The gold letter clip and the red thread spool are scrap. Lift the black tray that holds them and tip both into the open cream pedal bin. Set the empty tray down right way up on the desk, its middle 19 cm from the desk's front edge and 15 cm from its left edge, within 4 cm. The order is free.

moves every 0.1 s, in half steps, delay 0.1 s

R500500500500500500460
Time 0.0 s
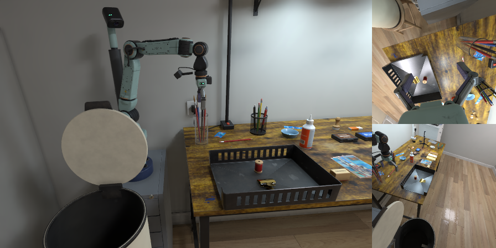C521 R515554439500600500494500600092e452502464

R510506499500500500460
R528514496500500500460
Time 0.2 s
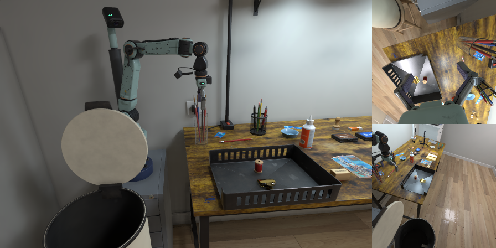C521 R516554439500600500494500600089e453502464

R559532491500500500460
R593550485500500500473
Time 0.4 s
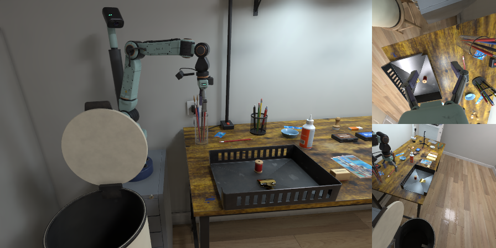C521 R518555439500600500494500600065e454503464

R620568482
R632578480500498500500
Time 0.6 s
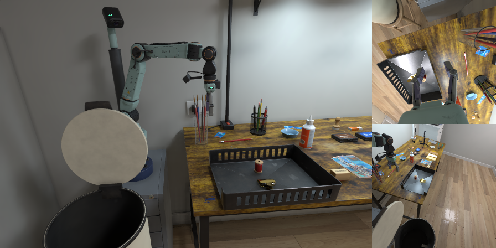C521 R525559438500600500494500600048e460505462

R632584482
R630588482
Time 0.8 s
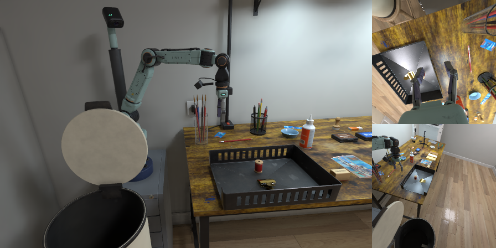C521 R536565436499600500493500600048e470510459

R624594484
R620598484
